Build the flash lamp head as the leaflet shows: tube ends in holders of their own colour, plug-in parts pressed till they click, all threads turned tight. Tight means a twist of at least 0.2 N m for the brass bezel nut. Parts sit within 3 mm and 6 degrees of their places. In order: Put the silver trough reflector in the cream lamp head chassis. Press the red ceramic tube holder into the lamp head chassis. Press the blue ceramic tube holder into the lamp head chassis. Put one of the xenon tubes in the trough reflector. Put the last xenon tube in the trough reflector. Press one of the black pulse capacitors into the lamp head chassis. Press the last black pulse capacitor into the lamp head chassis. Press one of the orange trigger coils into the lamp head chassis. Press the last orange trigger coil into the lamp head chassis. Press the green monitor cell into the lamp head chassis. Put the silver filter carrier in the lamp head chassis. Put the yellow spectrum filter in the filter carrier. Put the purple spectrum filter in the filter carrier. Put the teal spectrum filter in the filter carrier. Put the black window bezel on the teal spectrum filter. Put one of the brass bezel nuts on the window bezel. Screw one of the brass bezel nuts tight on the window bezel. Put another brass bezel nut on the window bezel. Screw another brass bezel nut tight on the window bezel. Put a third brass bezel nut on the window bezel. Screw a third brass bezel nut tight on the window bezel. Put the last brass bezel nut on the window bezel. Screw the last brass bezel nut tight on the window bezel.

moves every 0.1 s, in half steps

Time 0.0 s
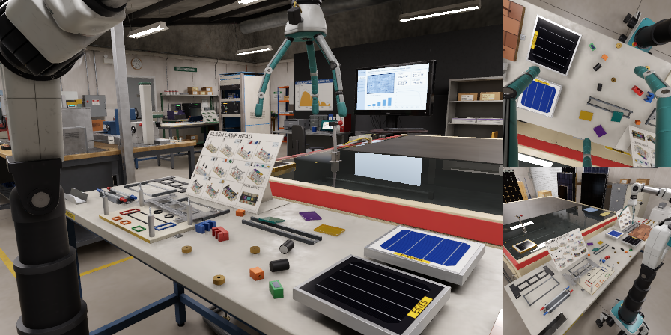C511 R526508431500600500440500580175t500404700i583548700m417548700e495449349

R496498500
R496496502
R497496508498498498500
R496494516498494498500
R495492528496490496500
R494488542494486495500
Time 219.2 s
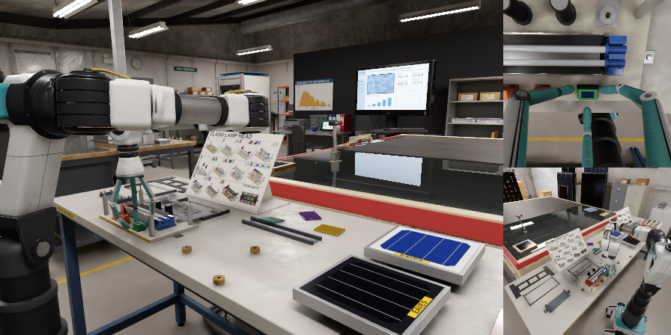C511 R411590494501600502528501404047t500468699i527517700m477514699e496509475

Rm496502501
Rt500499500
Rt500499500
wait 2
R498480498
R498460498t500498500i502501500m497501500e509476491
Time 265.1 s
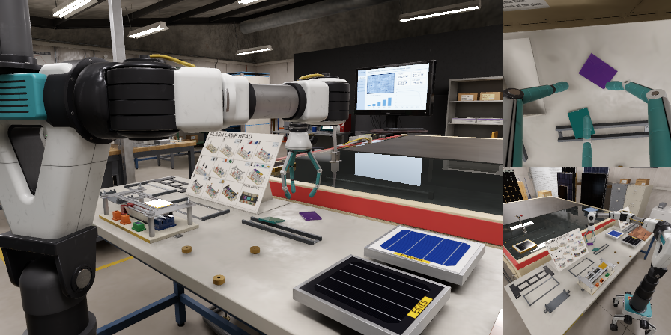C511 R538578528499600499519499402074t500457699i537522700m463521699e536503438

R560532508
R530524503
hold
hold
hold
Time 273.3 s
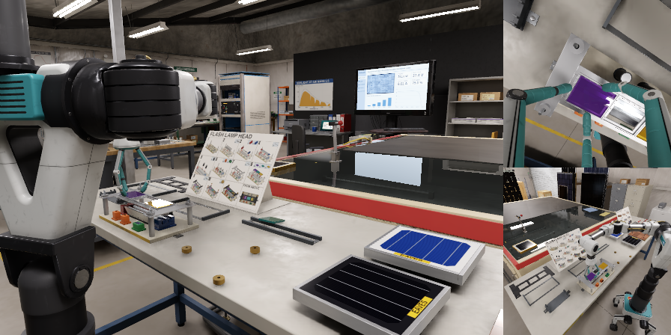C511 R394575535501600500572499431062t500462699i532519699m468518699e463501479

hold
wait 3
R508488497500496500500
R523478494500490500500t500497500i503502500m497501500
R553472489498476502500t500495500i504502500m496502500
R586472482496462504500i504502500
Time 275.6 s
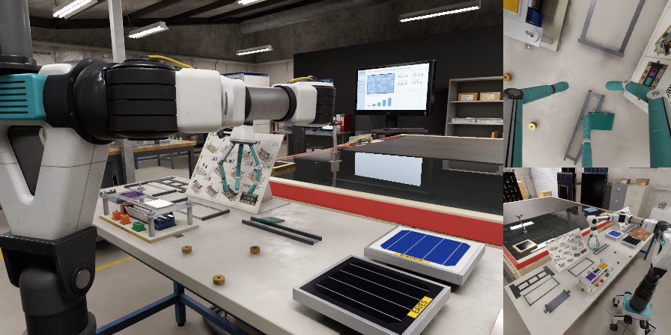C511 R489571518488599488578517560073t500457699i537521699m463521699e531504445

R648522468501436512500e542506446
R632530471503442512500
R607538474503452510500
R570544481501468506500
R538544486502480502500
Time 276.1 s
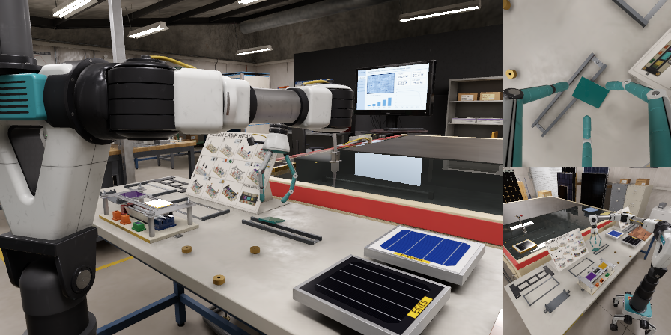C511 R511577513485598485553521582073t500457699i537521699m463521699e538506436

R515532491
R502516496500496500500
hold
hold
hold
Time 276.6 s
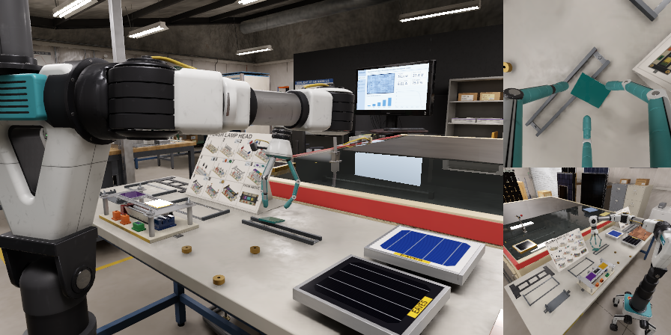C511 R514581512485598484550521584073t500457699i537521699m463521699e538508435

hold
R496504498
R496512496
R495526493502500500500
R493538493
R493546493
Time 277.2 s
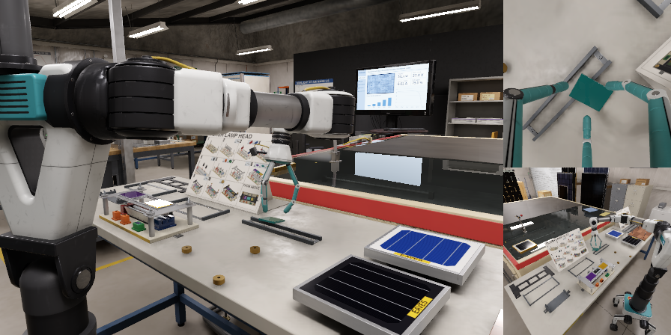C511 R513586512485598485550521584073t500457699i537521699m463521699e539510434

R493548493
R493542493
R494530495
R496516498
hold
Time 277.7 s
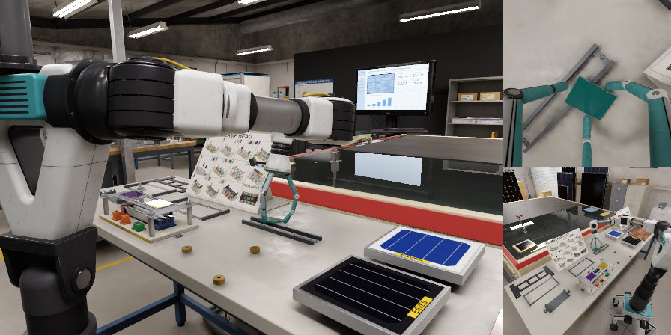C511 R512593511485598485550521584073t500457699i537521699m463521699e538513434

hold
Rt500503500i498499500m502499500
R496498498t500508500i493496500m507496500
Rt500512500i490494500m510494500
Rt500512500i490494500m510494500
Rt500501500i498499500m502499500
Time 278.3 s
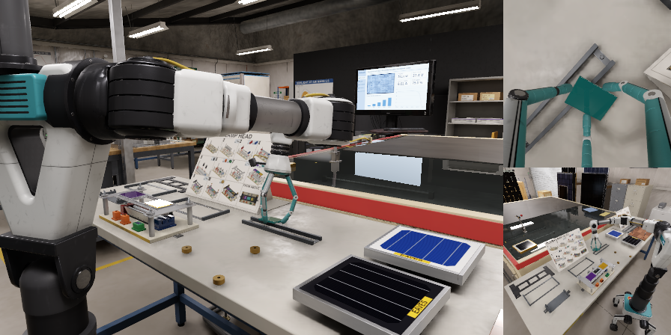C511 R512594511485598485550520584061t500465700i533518700m467518699e538514434

Rt500503499i492496498m508496498
Rt500505498i488494497m512495497
hold
Ri488496498m511496498
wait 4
R498496498
hold
hold
R496488496m512497498
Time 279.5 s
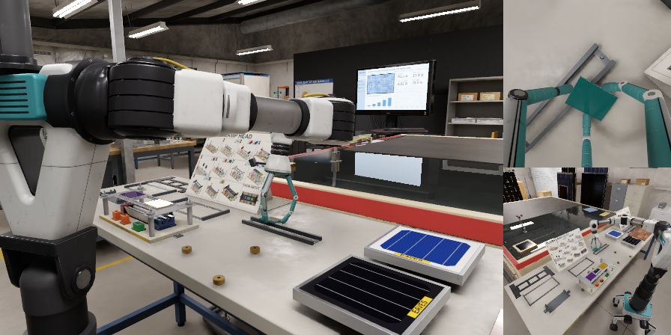C511 R512594511485598485550520584059t500466699i532518699m468518699e538514434

R491482489502500498500
R485478472504500496500
R476480455505500494500
R470484441507500493500i488497498
R463490432507500491500
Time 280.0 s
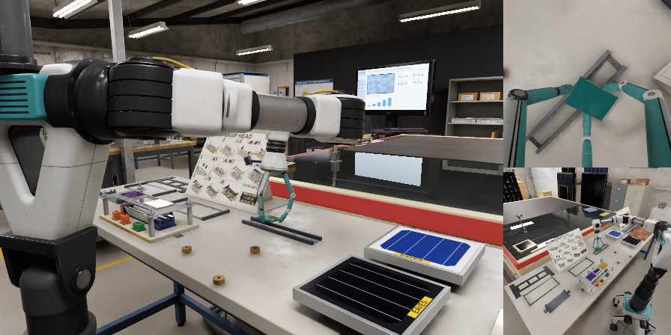C511 R509591504488599488550516585059t500466699i532518700m468518699e542512428

R461494428507500491500
R459496426507498491500
R459498424507498491500
R459500426509500491500
R461504426509500491500
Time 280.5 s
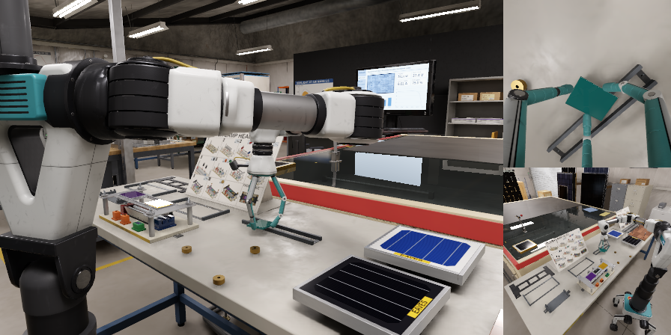C511 R502591490496600494551507586059t500466699i532519700m468518699e547511417

R461506426507500491500e517490453
R463510430507500491500e514494457
R466512438507500493500t500503500m512497498
R474516455
R485518472502500496500t500502500i491498498m509498498
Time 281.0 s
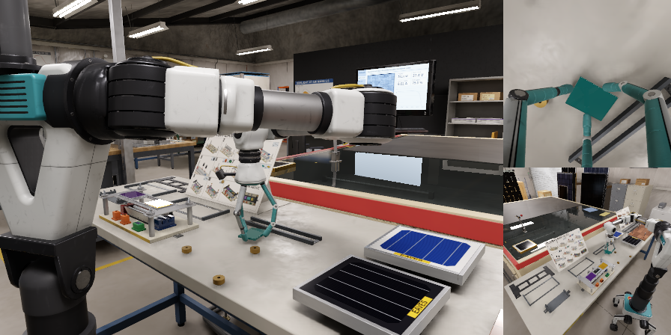C511 R497593478501600499551500586059t500466699i532518700m468518699e550510409

R491512487t500501500i497499500m503499500
R495506493t500500499i501500500m499500500
Rt500499500i501501500m499501500
Rt500498500i501501500m499501500
Rt500497500i502501500m498501500
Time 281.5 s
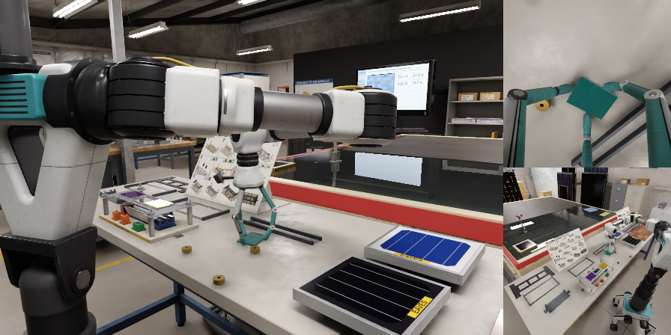C511 R496595477502600499551500586063t500464699i534520700m467519699e550511409

R498498500t500493500i504503500m495503500
Ri504502500m496502500
Rt500495501i502501500
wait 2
R500496500502500502500
R502496500
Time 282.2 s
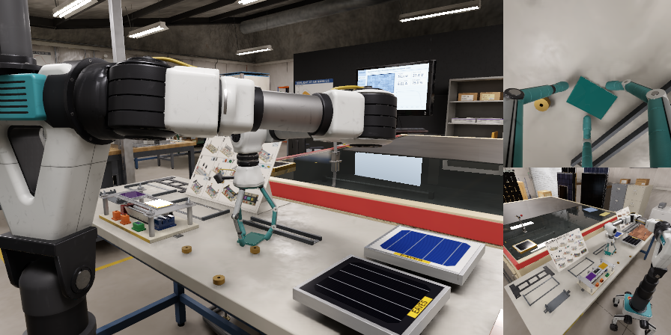C511 R496595477501600499551500586074t500457700i538521700m463521699e550511409

R502496498502500502500
R500496498
hold
hold
R498498500
R500498502
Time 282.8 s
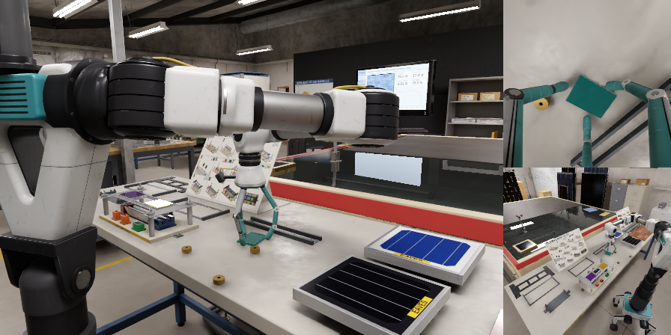C511 R497595477500600500551500586074t500457700i538521700m463521699e550511408

R500498502500502500500
hold
hold
hold
Rt500506500i495497500m505497500
Rt500511500i490495500m510495500
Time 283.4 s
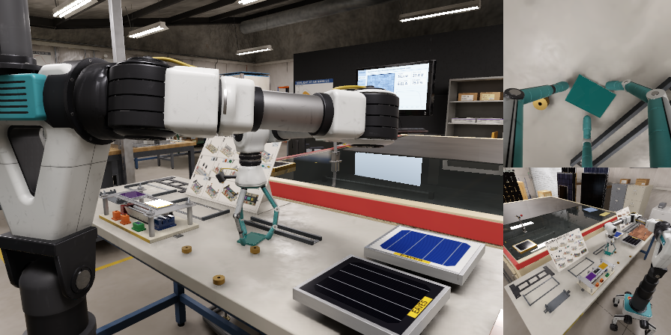C511 R497595478500600500552500586072t500458700i537521700m463521699e550511408

Rt500512500i489494500m510494500
R496498498t500511500i489494500m510494500
Rt500503499i495497499m504498499
Rt500504498i492496498m508496498
Rt500507498i488494497m513494497
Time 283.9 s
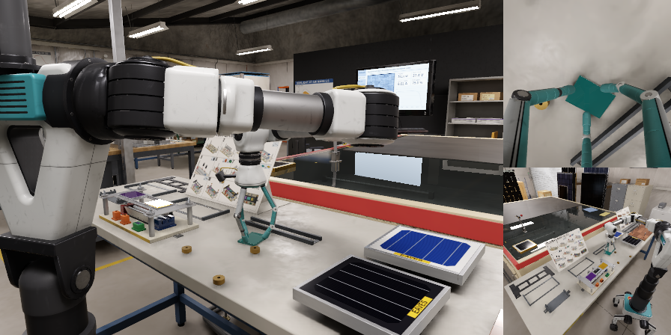C511 R497594478500600500552500586052t500470699i529516700m470516699e550511408

Rt500509498i487493497m514493497
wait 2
R498482500
R496460500
R487426505500504500500
R475400510500512500500
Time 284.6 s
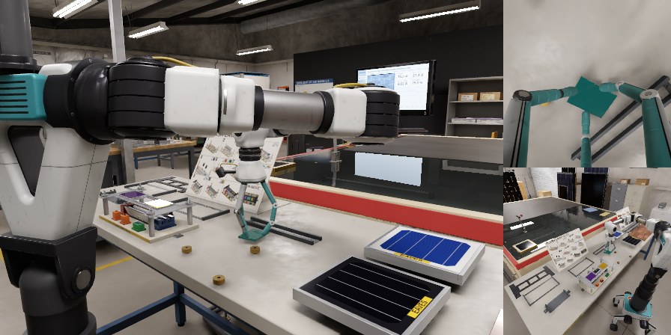C511 R497590478500600500552500585048t500474698i530514699m470514699e550509408

R452390521500526500500
R426392535500542500500e481464566
R399408548500558500500e466466597
R380426558500570500500t500505500i488495498m512495498e452470616
R367446563500576500500t500496503i505503503m495503503e437480628
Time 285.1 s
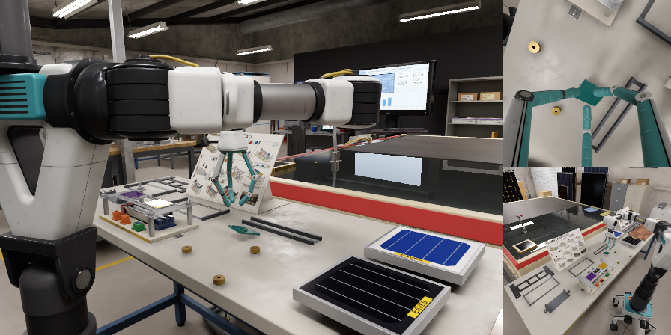C511 R485572484500600500571500570028t500478697i517509697m483510697e545503423

R365460565500578500500e429484626
R399474546500558500500e445490589
R441486526t500498500i502502500e472494543
hold
hold
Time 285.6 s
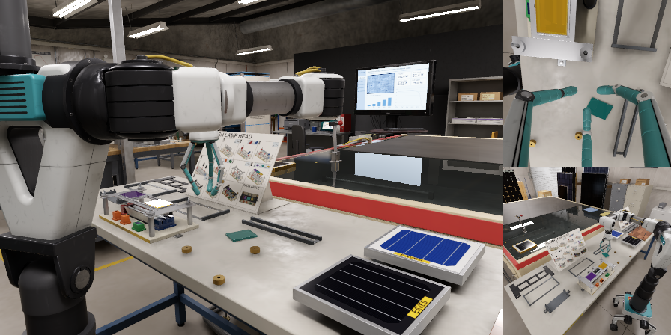C511 R465565494500600500593500536040t500474700i523513700m477513700e535500440

hold
hold
R511508493500498500500
R527520487500496500500t500498500i502501500m497502500
R556542477500494500500t500492500i507504500m493505500
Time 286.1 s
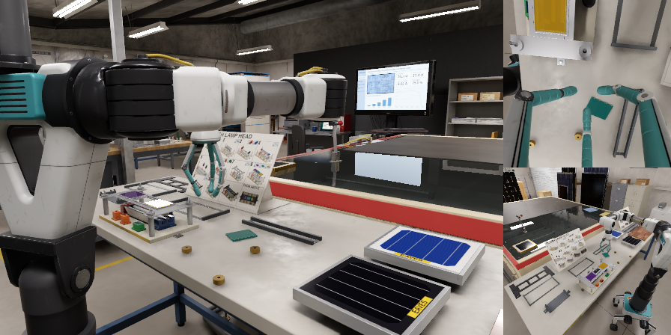C511 R466566493500600500593500537040t500473700i523513699m477513700e536501438

R577558469500492500500t500487500i512507500m488507500
R592566465500490500500t500486500i513507500m488507500
R592566463500488500500
R577556469500490498500i504502500
R557544475500492498500
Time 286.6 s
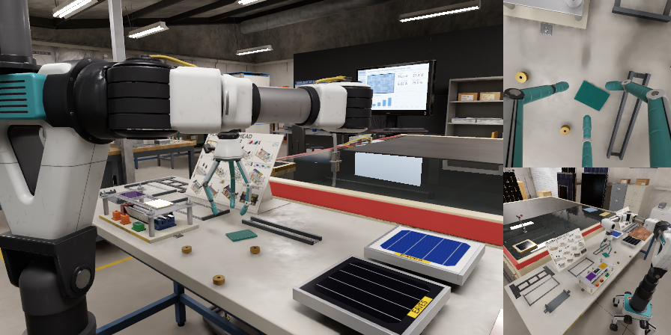C511 R483579487499600500590501543073t500457700i537521699m463521700e545507423

R534526485
hold
hold
hold
hold
R498504500
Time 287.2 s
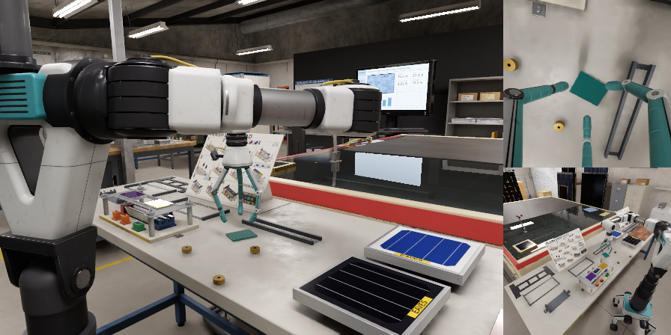C511 R488583485500600500590500545073t500457700i537521699m463522700e547508419

R498512500
R498528500
R498540500
R498548498
R498550498500498500500
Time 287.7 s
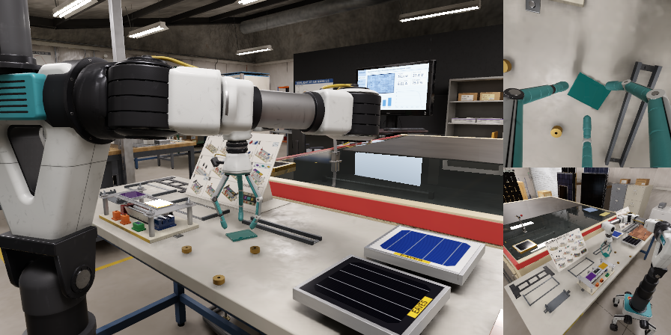C511 R488588485500600500590500545073t500457700i537521699m463522700e546510419

R498542498
R496532498
R496518498
hold
R498502500
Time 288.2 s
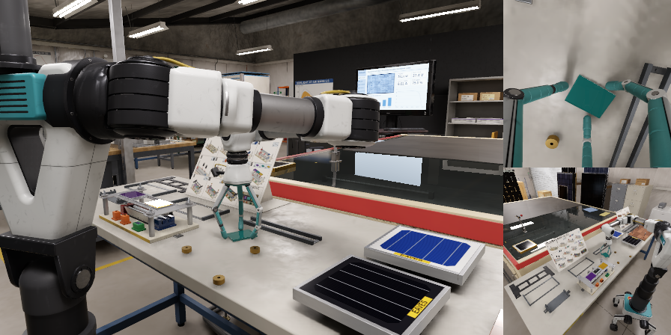C511 R488595485500600500589500545073t500457700i537521699m463522700e546513419

hold
hold
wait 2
R498498498t500503500i498499500m503498500
Rt500508500i493496500m507496500
Rt500512500i490494500m511494500
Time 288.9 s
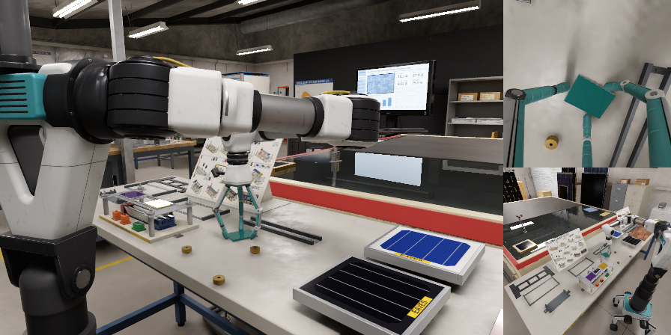C511 R488595485500600500589500545064t500462700i534519700m467519700e546513419

Rt500512500i490494500m511494500
Rt500502499i497498499m504498499
Rt500504498i491495498m509495497
Rt500507498i487493497m513493496
Rt500506499i489495498m511495498
Rt500505499i490497498m508497498
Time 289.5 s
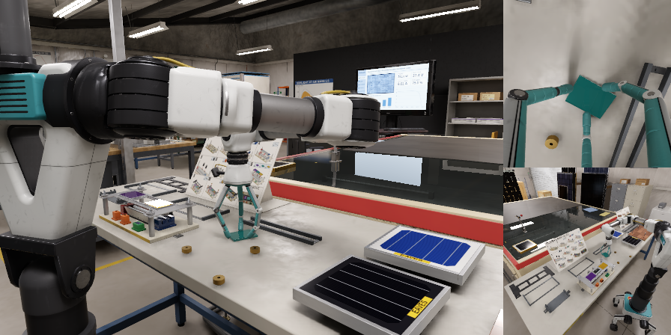C511 R488595485500600500589500545054t500467699i530516699m471516699e546513419

Rt500506499i491496499m509496499
Rt500506499i490495498m511495498
Ri489495498m512495498
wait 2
R498500498
R496498498
R496496498
R496492498e502490496
R498488498
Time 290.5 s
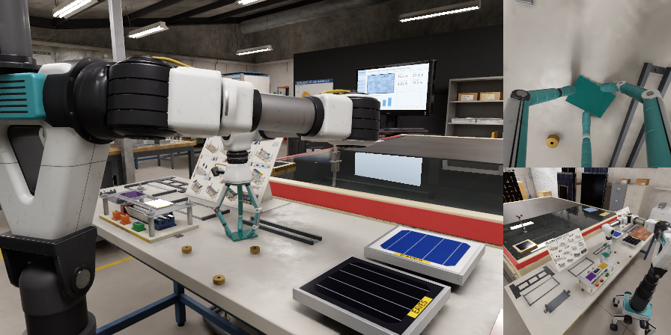C511 R488594485500600500589500545051t500471698i530515699m471515699e546513419

R498484500
R498484500
R496488500
hold
R496494498
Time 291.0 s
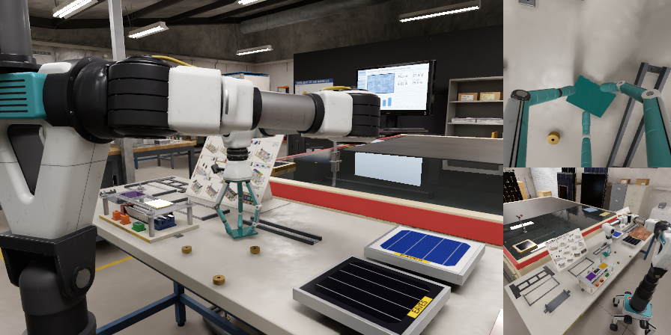C511 R488592485500600500589500545051t500471698i530515699m471515699e546511419

hold
hold
hold
R498478500
R496454500500502500500
R488420503500506500500
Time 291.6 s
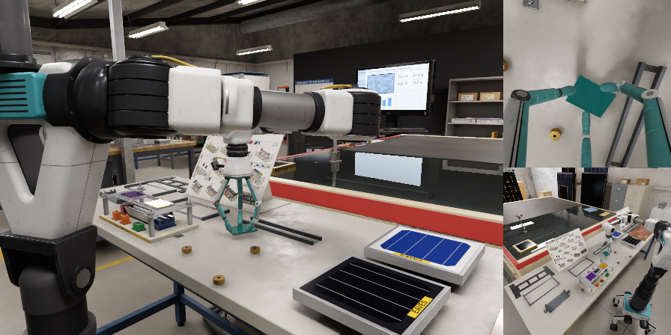C511 R488590485500600500589500545051t500471698i530515699m471515699e547510419

R475398510500510500500
R450388521500520500500
R424394535500532500500
R397412546500546500500
R376430554500554500500e437466608
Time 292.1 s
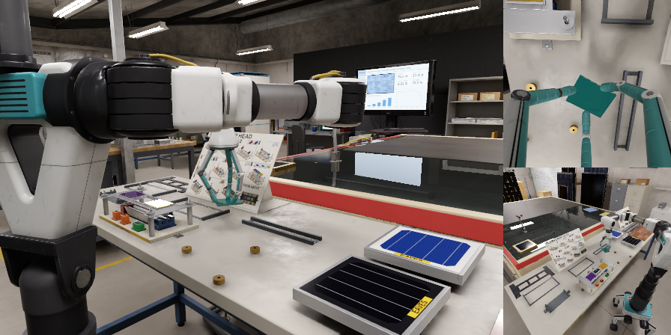C511 R476569491500600500596500527050t500471698i530515699m471514699e542503429

R364450559500560500500
R357464562500564500500
R353478564500566500500
R351486564500566500500
R351494564502566500500
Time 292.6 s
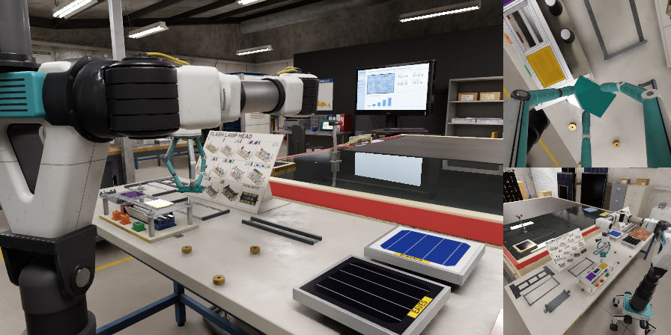C511 R448563504500600499599500483050t500471698i530515699m471514699e523499453

R351498564502566500500
R353504564502566500500
R355510564502564500500
R366518559502560500500
R380524552502552500500
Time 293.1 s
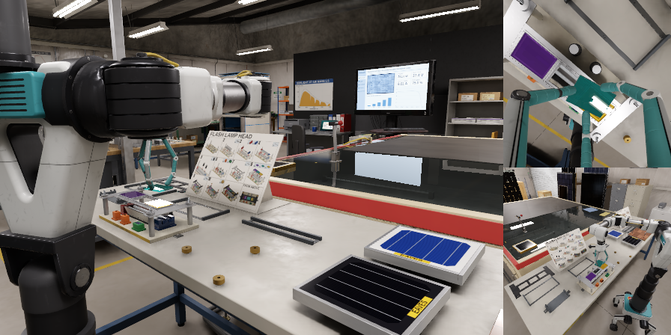C511 R419565516500600499582500443050t500471698i530515699m471514699e498499470

R410530537502540502500
R441532524502526502500
R471524511
R488512503502506500500
hold
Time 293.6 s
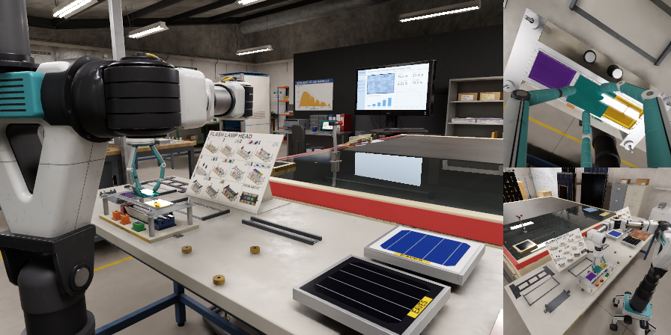C511 R410570521499600500572500431050t500471698i530515699m471514699e487501474

R496500498502500500500
hold
hold
R496504500
R494510497
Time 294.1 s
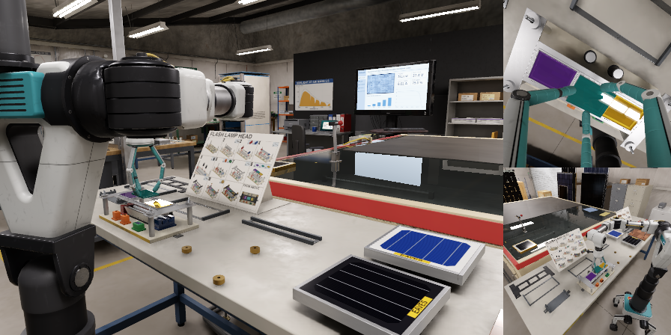C511 R410571521499600500572501431050t500471698i530515699m471514699e487502474

R494512497500502500500
R494510497
R496508498
R496508498
R496510498
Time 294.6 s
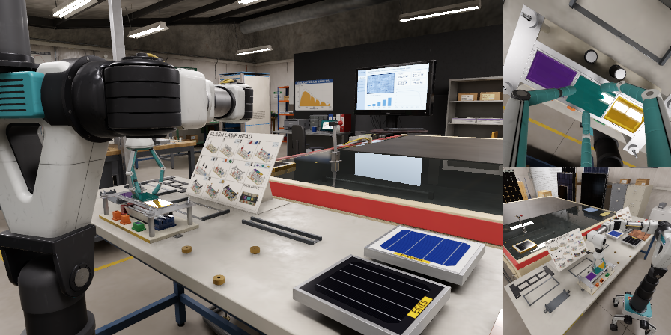C511 R409573520499600500572501430050t500471698i530515699m471514699e486503474

R496510498
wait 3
Ri488496498
hold
hold
R498498500t500502500i489497498m510497498
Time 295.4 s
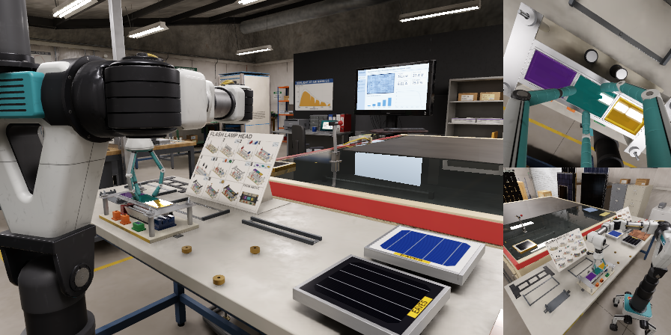C511 R409575520499600500572501430050t500472698i530515699m471514699e486504474

Rt500497500i495500499m504500499
Rt500492501i501503500m498504500
Rt500490501i503504500m496505500
Ri504504500m495505500
Rt500497501i503502501m496502501
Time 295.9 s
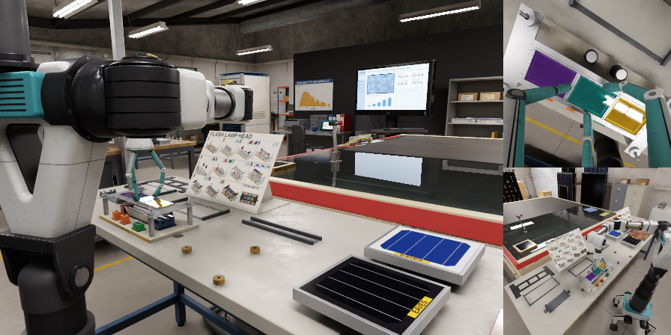C511 R409575520499600500572501430063t500462699i533519699m467519699e486504474

Rm499501501
hold
Ri499500500
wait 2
R498484498
R498470498500500498500t500498500i502501500m498501500
R496456498t500492500i507504500m493503500
R496454498t500487500i511506500m488506500
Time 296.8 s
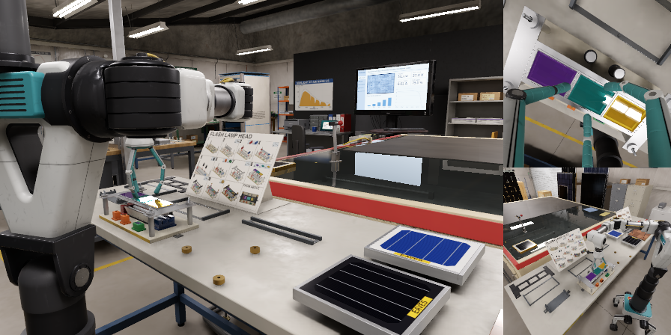C511 R409571520499600500572501430069t500459700i535521700m465521700e486502475

R496466500t500483500i514508500m485508500
R498480500t500484500i514508500m486508500
hold
hold
hold
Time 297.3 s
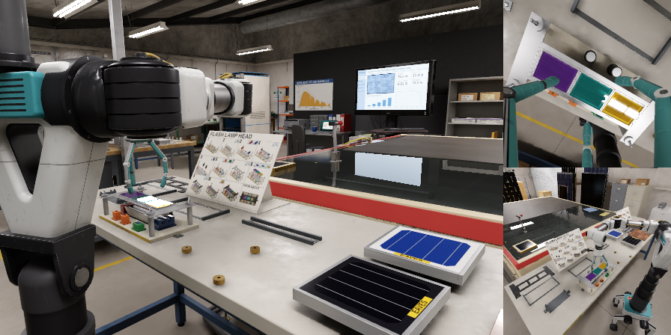C511 R409567520500600500572501430110t500438700i553531700m447530700e486499475

hold
B501502500
B505507500
B510514500
B516522500
B521530500
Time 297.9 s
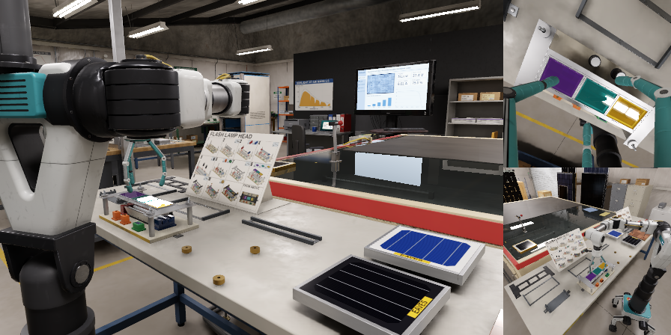C511 R407567524499600501572501430110t500438700i553531700m447530700e481499480

B526536500
B530542500
B534546500
B537551500
B539554500
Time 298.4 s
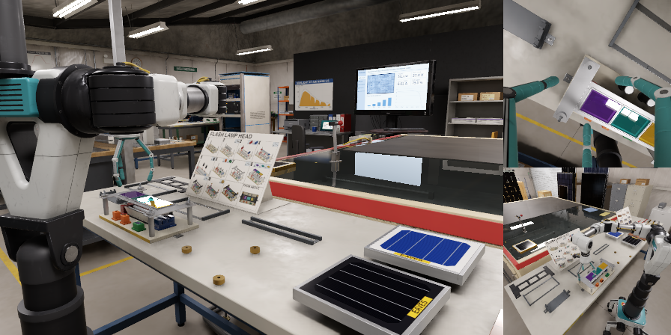C511 R389567548500600500572500430110t500438700i553531700m447530700e464499503

B541557500
B542558500
R498498498 B542559500
B542558500
B541556500
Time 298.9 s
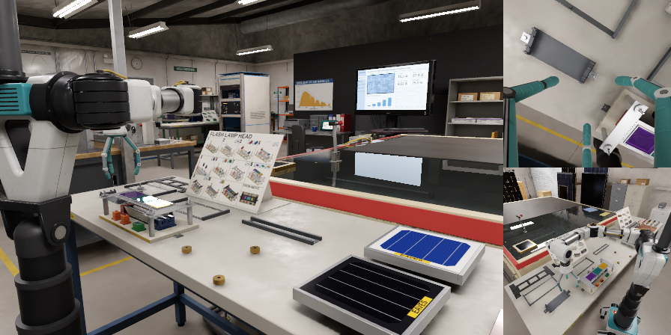C511 R367567578500600500572500430110t500438700i553531700m447530700e443499533

B539553500
B536550500
B532545500
B528540501
B524534501
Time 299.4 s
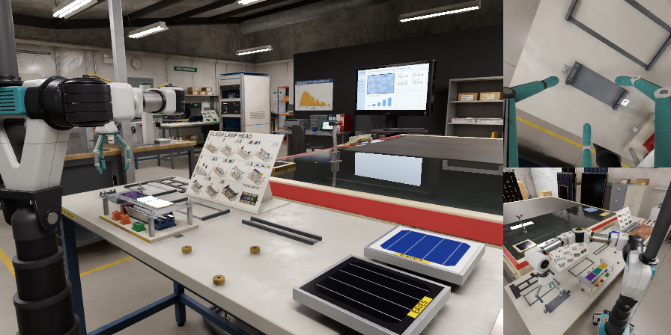C511 R348567604500600500572500430110t500438700i553531700m447530700e426499558

B520527500
B514519500
B509512500
hold
hold
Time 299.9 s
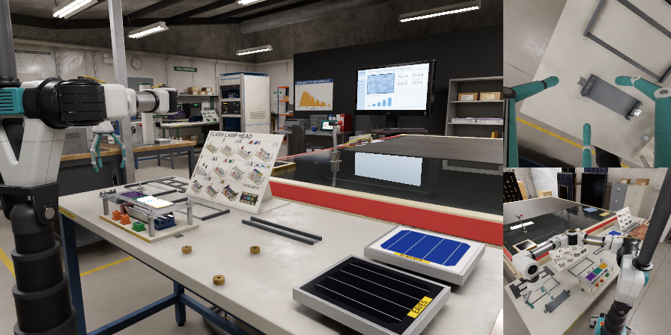C511 R342567613500600500572500430110t500438700i553531700m447530700e420499567

hold
hold
hold
hold
hold
